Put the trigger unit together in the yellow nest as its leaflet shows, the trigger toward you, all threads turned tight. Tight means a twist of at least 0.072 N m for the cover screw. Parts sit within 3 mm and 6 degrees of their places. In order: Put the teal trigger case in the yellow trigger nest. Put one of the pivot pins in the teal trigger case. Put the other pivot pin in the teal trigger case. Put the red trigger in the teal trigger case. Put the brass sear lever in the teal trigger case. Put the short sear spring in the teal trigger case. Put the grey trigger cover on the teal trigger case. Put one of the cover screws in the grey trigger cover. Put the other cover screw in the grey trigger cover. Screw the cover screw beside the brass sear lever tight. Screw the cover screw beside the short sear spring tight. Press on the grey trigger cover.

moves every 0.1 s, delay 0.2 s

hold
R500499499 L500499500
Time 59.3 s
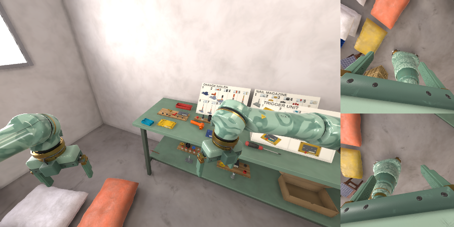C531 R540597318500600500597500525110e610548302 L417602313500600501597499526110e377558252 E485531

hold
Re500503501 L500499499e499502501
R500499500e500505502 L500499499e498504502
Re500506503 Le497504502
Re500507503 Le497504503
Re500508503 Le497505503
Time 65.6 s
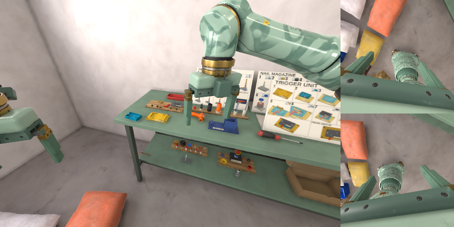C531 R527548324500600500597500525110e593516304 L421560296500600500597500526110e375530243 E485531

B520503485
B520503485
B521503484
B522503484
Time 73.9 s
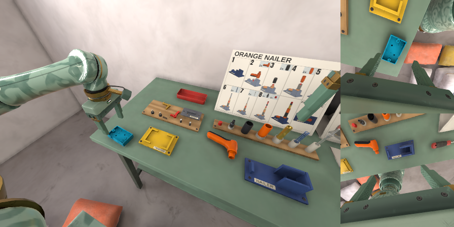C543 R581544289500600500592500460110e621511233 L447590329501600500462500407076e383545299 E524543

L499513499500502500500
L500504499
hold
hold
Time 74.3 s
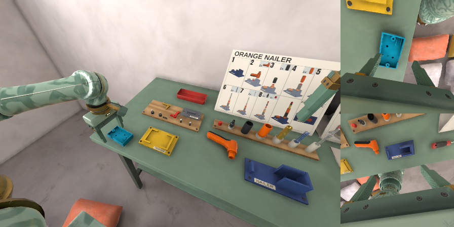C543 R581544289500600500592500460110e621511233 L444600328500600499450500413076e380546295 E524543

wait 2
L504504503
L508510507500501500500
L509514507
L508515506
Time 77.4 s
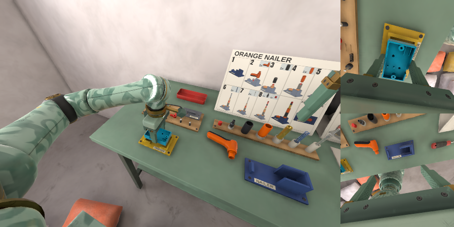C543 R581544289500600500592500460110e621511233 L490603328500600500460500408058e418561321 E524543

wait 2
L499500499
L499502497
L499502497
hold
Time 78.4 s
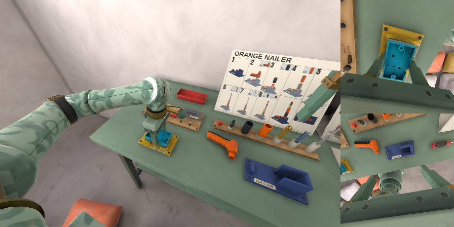C543 R581544289500600500592500460110e621511233 L490604327500600500460500408058e419562321 E524543

L500505500
L499506500
L499506500
L500499500500500500500
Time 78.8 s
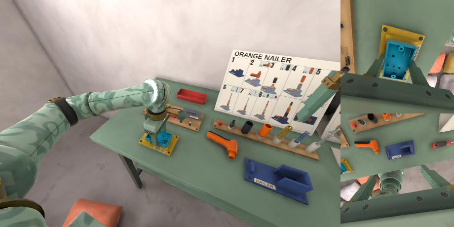C543 R581544289500600500592500460110e621511233 L491606327501600500460500408058e419564320 E524543

hold
hold
hold
hold
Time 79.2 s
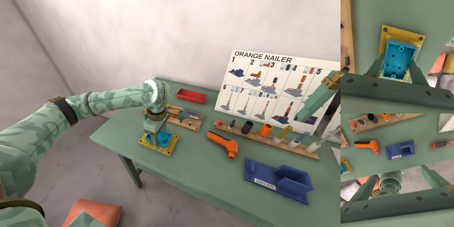C543 R581544289500600500592500460110e621511233 L490606327501600499460500408058e418563320 E524543

hold
L499500499
L499502499500500501500
L500504500
L500505500
L500499500500500500500
hold
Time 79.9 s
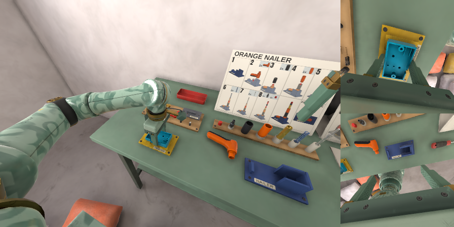C543 R581544289500600500592500460110e621511233 L491606327501600500460500408058e419564320 E524543

hold
hold
hold
hold
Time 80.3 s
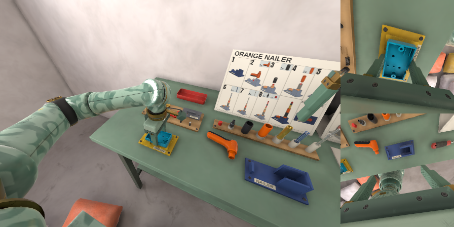C543 R581544289500600500592500460110e621511233 L490606327501600500460500408058e419563320 E524543

L500495499
L500492499
L499494499
hold
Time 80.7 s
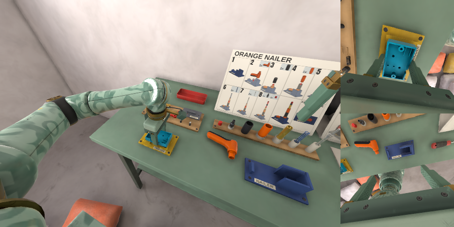C543 R581544289500600500592500460110e621511233 L491605327501600500460500408058e419563320 E524543

L500499500
hold
hold
hold
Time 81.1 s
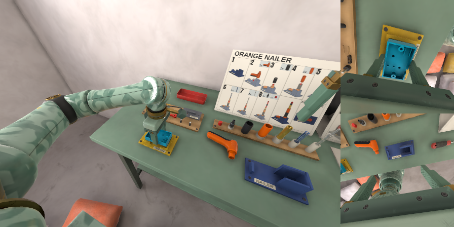C543 R581544289500600500592500460110e621511233 L490604327501600499460500408058e419562321 E524543

L500499500501500502500
L500500500503501507500
L500500499504501507500
L500499499502500504500
L500500500
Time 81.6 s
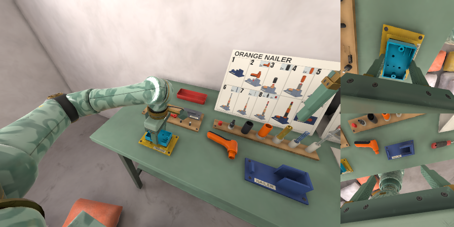C543 R581544289500600500592500460110e621511233 L491604327496600502459500409058e421560322 E524543

L500503500
L500504499
L500504499
L499505499
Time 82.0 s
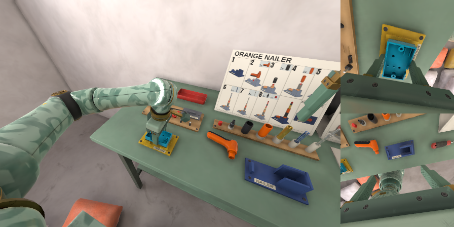C543 R581544289500600500592500460110e621511233 L491605327493600503459500409058e423560322 E524543

L500499500500500500500
hold
hold
hold
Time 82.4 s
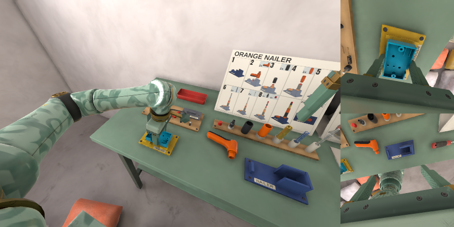C543 R581544289500600500592500460110e621511233 L491605327493600504459501409058e422560322 E524543

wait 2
L500500499
L499501499
L499503499
L500505499
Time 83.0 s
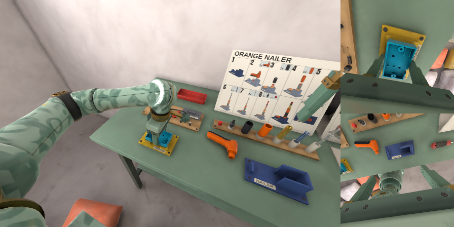C543 R581544289500600500592500460110e621511233 L491605327493600503460500409058e422560322 E524543

L500506500
L500505499
L500499500
hold
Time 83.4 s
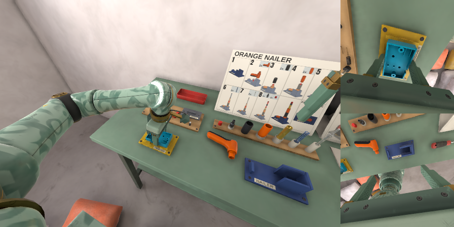C543 R581544289500600500592500460110e621511233 L491606327494600503459501409058e422561322 E524543

hold
hold
hold
hold
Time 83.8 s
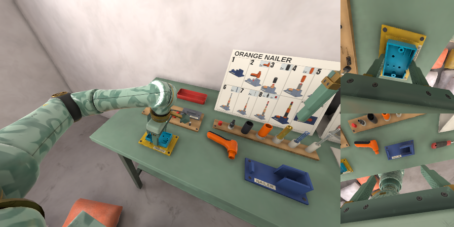C543 R581544289500600500592500460110e621511233 L491606327493600503459500409058e422561322 E524543

L500496499
L500492499
L500493500
hold
hold
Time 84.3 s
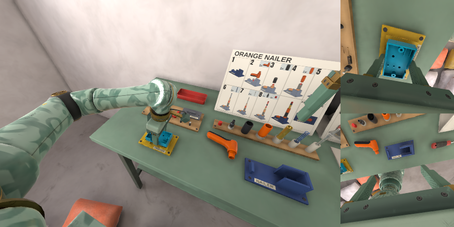C543 R581544289500600500592500460110e621511233 L491604327493600503459500409058e422559322 E524543

hold
L499500499501500502500
L498500499504500505500
L499501500504500505500
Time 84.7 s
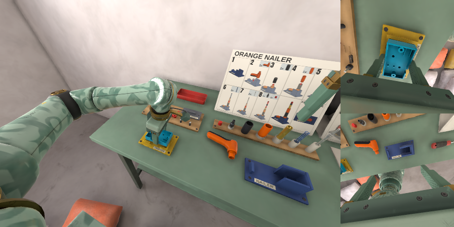C543 R581544289500600500592500460110e621511233 L491604327493600503459500409058e422559323 E524543

L500502500502500503500
L499504500
L500504500
L500505499
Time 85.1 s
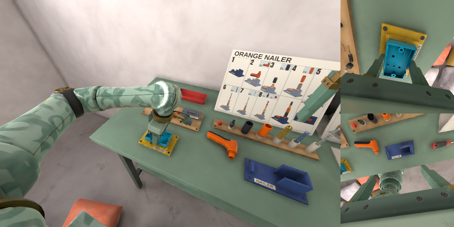C543 R581544289500600500592500460110e621511233 L490605327487599508459502409058e425557324 E524543

L500505499
L500503500
hold
hold
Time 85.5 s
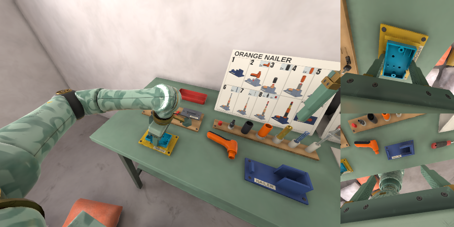C543 R581544289500600500592500460110e621511233 L490607327487599507459501409058e425559323 E524543

L500500500500500500500
hold
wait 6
L500499500500500500510
hold
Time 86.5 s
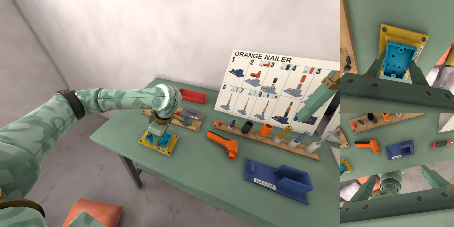C543 R581544289500600500592500460110e621511233 L490607327486599507459501409058e425559323 E524543

hold
L499494500
L499485501501499499500
L495481514501492498500
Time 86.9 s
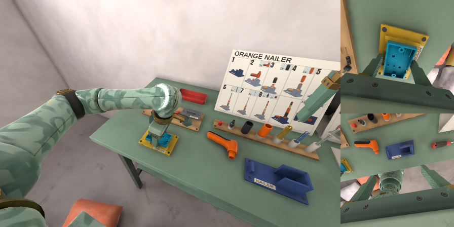C543 R581544289500600500592500460110e621511233 L490607327486599507459501409068e425559323 E524543

L490484533501481496500
L485489548500473494500
L483494554500469493500
L483497555500468493500
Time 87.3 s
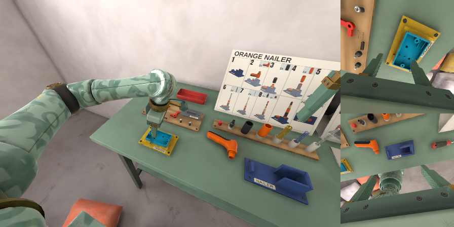C543 R581544289500600500592500460110e621511233 L487600337490599506478503402068e422554324 E524543

L483497553499470494500
L486498544499475495500e504502501
L491498531500482497500
L495499516501490499500
